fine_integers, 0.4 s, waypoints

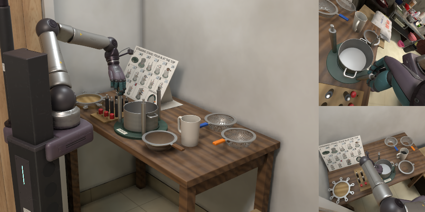R 500 74 178, 8 13 -99, -47 -87 -16, 13, tips 14 32 124, 23 59 126, 6 60 125, -10 43 56, -22 42 51. Base. Camera -1103 -1334 937, 75 55 -36, 59 -81 1
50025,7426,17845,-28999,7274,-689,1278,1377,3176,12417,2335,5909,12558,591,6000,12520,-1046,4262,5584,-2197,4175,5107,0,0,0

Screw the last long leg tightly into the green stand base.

50025,7510,17767,-28020,10538,-734,0,1620,4220,12127,2280,5435,12344,570,5451,12311,-1021,4250,5591,-2155,4172,5106,-10,-6,0
